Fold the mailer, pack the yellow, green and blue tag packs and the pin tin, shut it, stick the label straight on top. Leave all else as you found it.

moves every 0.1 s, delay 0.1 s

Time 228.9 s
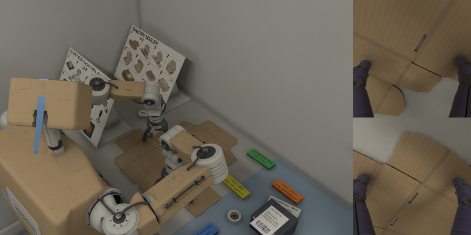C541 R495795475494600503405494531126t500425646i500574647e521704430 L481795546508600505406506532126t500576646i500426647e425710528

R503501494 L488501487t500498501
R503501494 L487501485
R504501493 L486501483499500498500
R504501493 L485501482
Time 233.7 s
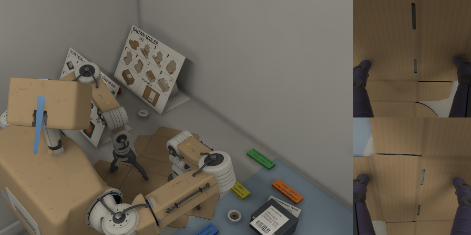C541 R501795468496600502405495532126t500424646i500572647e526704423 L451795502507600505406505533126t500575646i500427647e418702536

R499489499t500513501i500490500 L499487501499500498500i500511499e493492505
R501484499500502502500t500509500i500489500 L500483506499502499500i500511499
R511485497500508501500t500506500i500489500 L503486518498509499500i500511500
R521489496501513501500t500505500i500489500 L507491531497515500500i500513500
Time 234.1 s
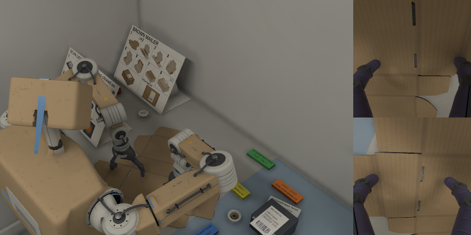C541 R501791468494600502406493533102t500440646i500558647e527702421 L451791503509600504406507534115t500574646i500443646e415698537

R529493495501518502500t500505500i500489499 L508494539497518500500i500513496
R532494494501520502500t500507500i500489495 L509495539497518500500i500512492
R531495494501519501500t500508500i500489490 L509495538497518500500i500514485
R527496494501517500500t500509500i500487485e504498488 L508496535498517500500i500512488
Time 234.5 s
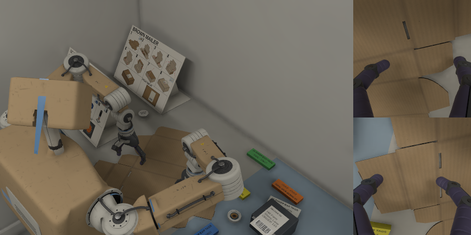C541 R513788466492600505417491555081t500447646i500544646e531702413 L455788518509600497417509556099t500574646i500459643e406697544

R520497496500513500500t500508496i500489488 L505497527499513500500t500491502i500503501
R512497497500508500500t500508493i500497493 L502497516499508500500t500477503i500512499
R505498498500504500500t500508490i500497497 L501498507t500486499i500502497
Rt500512487i500499499 L500499502t500487498i500500494
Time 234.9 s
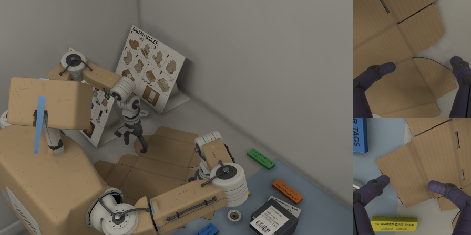C541 R523787464492599507430490570056t500458643i500530631e532701408 L458787530507599492430510570079t500565648i500469636e403697546

Rt500513495i500491497 Lt500490498i500497497
Rt500499501i500499500 Lt500486496
Rt500498499 Lt500486492
Rt500498495 Lt500490492
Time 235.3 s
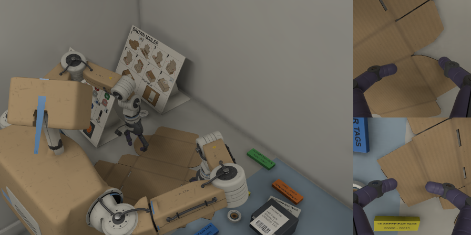C541 R523787464493599507430490571039t500470635i500526629e532701408 L458787531507599492430510571060t500547646i500471631e403697546

Rt500503495 Lt500493492
R498499500i500498500 L500499500t500489491i500502499
Rt500507499i500487495 Lt500486496i500515494
Rt500502499i500501500 Lt500503502i500499500
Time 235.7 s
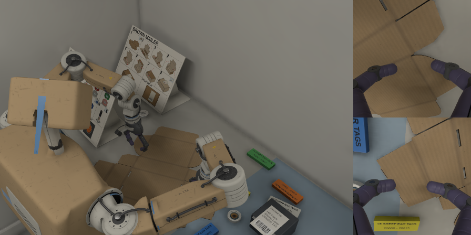C541 R523787464493599507430490571043t500469630i500528630e532701408 L458787531507599492430510571046t500534635i500471631e404697546

Lt500503498i500497501
Rt500498500 Lt500502496
B499498504
B496492514
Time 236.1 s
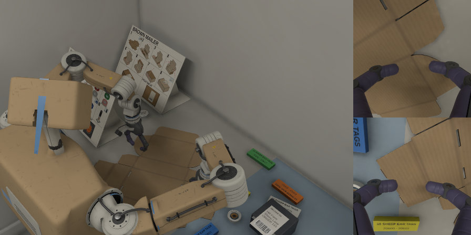C541 R523787465493599507430490571040t500471630i500528630e532701408 L458787531507599492430510571043t500532632i500473630e404697546

R499498499 B491484529
B487476543
B484470554
B481465564
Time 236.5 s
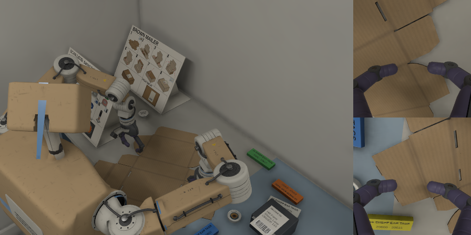C541 R522787467492599507425490565042t500470630i500529630e536701411 L452787528508599493425511565042t500530630i500472630e396697538

B479461571
B480461570
B480461569
L500499499 B481465563
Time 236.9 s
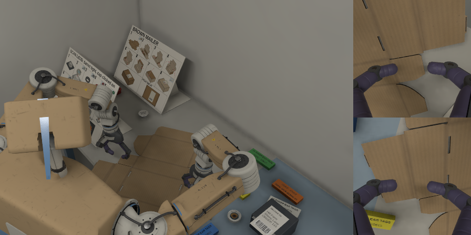C541 R518787471491599505413490548042t500470630i500529630e543701420 L438787516509599495413511548042t500530630i500472630e381697515

B483470555
B487476543
B491484529
B496493513
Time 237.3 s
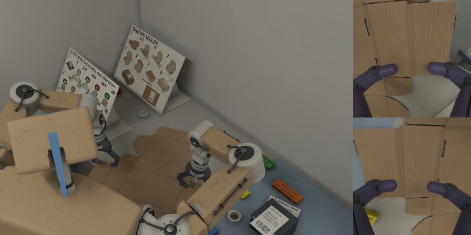C541 R515787474490599503406490534042t500470630i500529630e547701428 L428787505510599497406510533042t500530630i500472630e372697495

hold
hold
hold
hold
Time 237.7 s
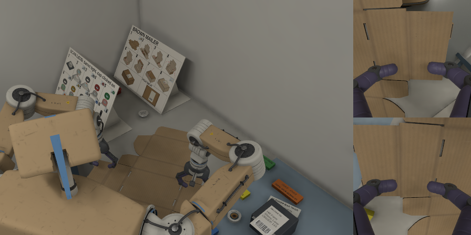C541 R514787475490599503406490531042t500470630i500529630e548701429 L426787504510599496405510531042t500530630i500472630e371697492

R504501496 L497500499
R510504494 L493503501
R519507491 L488508502
R526510488 L483511503500501500500
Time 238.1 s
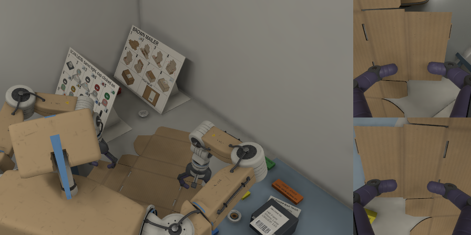C541 R516788474490599503406490531042t500470630i500529630e550702428 L425788504510599497406510531042t500530630i500472630e370697493

R530512486500501500500 L481512504
R528512487 L482511504
R522509490 L485509502
R514505493 L491505501
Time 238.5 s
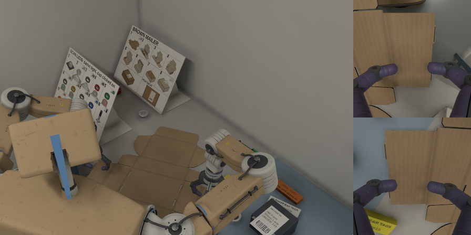C541 R528794469490599503406489532042t500470630i500529630e556705420 L418794507510599496406510532042t500530630i500472630e364701494

R506502496 L495502500
hold
R499498499
hold
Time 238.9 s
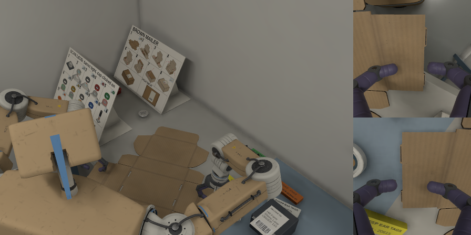C541 R532795467490599503406489532042t500470630i500529630e558706418 L416795507510599496406510532042t500530630i500472630e362702494

hold
hold
R499505500 L500504500501501500500
R498510500 L500510500
R498511500 L500511499
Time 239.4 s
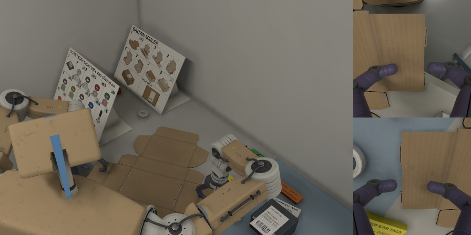C541 R532797467490599503406490532042t500470630i500529630e558707419 L416797507510599497406510533042t500530630i500472630e363702494

R498508500 L500509499
R498503499 L500504499
R497501499501500500500 L501500498
R495501500 L503499498
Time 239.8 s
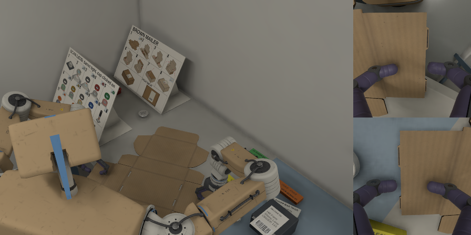C541 R532800467490599503406490532042t500471629i500529630e558709419 L416800507510599497406510533042t500530630i500472630e364705494

R494501501t500500502 L505499497i500499501
R493500501 L505499497
R492500501 L505499497
Li500498501
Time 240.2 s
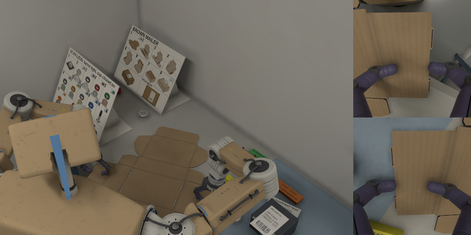C541 R530800468491600504406490532044t500469630i500529630e557709420 L418800506509600497406510533043t500531630i500472630e365705494

R495501500500500501500 Lt500500501i500501500
Rt500504501 Lt500497499i500506498
Rt500505501
Rt500506501 Lt500496499
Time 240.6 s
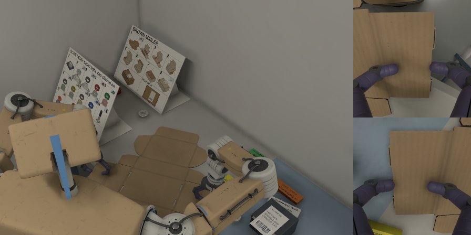C541 R530800468491600503406491533046t500467630i500529630e557709421 L419800506509600497406510533042t500533631i500474630e366705494

Li500495502
Rt500507500 Lt500496500i500494502
R496501500t500507500 L501498499
R496500500t500508500 L501497499t500495500
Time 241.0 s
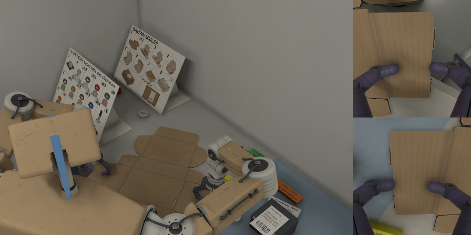C541 R530800468491600503406491533045t500468630i500529630e557709421 L419800506509600497406510533043t500533630i500473630e366705494

R496499500t500508500 L501497498t500494499
R496498500t500508500 L502497498
R496497500t500508499 L502496498t500493498
R495496500500500500500 L502494498500500500500t500492498
